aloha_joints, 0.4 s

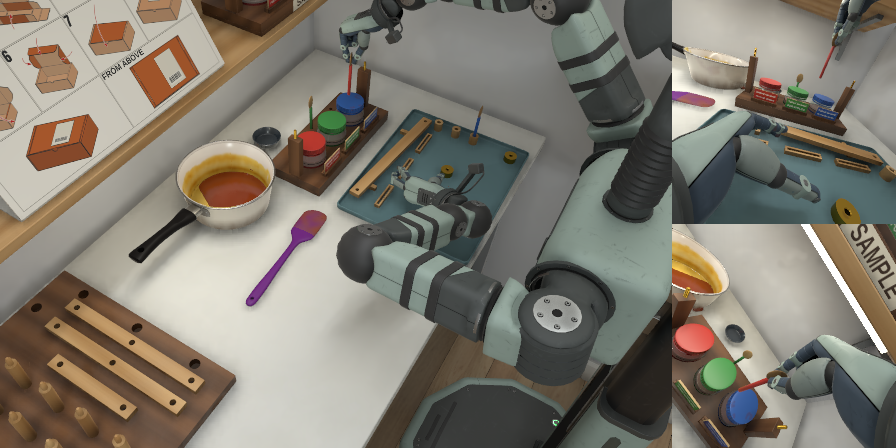R joints 143 2 -16 79 -24 -23 -3, 645 -249 219, 6 2 -100, 98 18 7, 0, tips 12 33 105, 14 45 106, 5 38 53, -9 35 48. L joints 82 0 67 111 6 84 8, 429 -183 50, 38 -83 -40, -91 -42 -1, 79, tips 12 7 104, 19 -82 106, 6 -86 105, -8 -34 55. Torso joints 696. Base. Camera 117 731 971, 32 -57 -76, -85 -52 3
[1.435, 0.001, 1.164, 1.938, 0.104, 1.461, 0.146, 0.98, 0.012, 0.007, 0.104, 0.019, -0.082, 0.106, 0.006, -0.086, 0.105, -0.008, -0.034, 0.055, 2.504, 0.028, -0.282, 1.382, -0.423, -0.401, -0.055, 0.00, 0.012, 0.033, 0.105, 0.014, 0.045, 0.106, 0.005, 0.038, 0.053, -0.009, 0.035, 0.048, 0.696, 0.000, 0.000, 0.000]

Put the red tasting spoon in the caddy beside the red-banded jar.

[1.434, 0.001, 1.165, 1.937, 0.105, 1.461, 0.145, 0.98, 0.013, 0.007, 0.105, 0.020, -0.086, 0.105, 0.006, -0.086, 0.105, -0.008, -0.034, 0.055, 2.292, -0.113, -0.165, 1.107, -0.239, -0.493, 0.172, 0.00, 0.013, 0.044, 0.101, 0.016, 0.034, 0.102, 0.005, 0.038, 0.053, -0.009, 0.035, 0.047, 0.696, 0.000, 0.000, 0.000]
